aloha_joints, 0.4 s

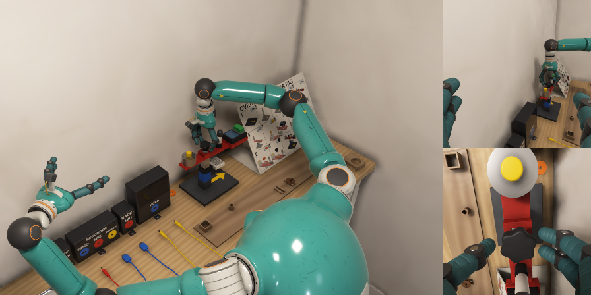R joints 110 54 -84 73 -72 93 -137, 554 -192 228, -1 0 -100, 100 -3 -1, 49, tips 0 -34 145, 12 32 146, -12 33 147. L joints 56 49 39 93 103 -97 62, 467 343 469, 50 -87 -7, -87 -49 -11, 126, tips 0 75 145, 12 -74 147, -12 -74 147. Torso joints 476. Base. Camera -445 738 1297, 55 -56 -62, -70 -71 2
[0.977, 0.857, 0.686, 1.622, 1.792, -1.698, 1.082, 1.00, 0.000, 0.075, 0.145, 0.012, -0.074, 0.147, -0.012, -0.074, 0.147, 1.919, 0.945, -1.471, 1.270, -1.261, 1.621, -2.388, 0.39, 0.000, -0.034, 0.145, 0.012, 0.032, 0.146, -0.012, 0.033, 0.147, 0.476, 0.000, 0.000, 0.000]

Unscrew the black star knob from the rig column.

[0.978, 0.857, 0.685, 1.622, 1.792, -1.697, 1.082, 1.00, 0.000, 0.075, 0.145, 0.012, -0.074, 0.147, -0.012, -0.074, 0.147, 1.970, 0.940, -1.565, 1.255, -1.198, 1.579, -1.467, 0.40, 0.000, -0.035, 0.145, 0.012, 0.033, 0.146, -0.012, 0.033, 0.147, 0.475, 0.000, 0.000, 0.000]
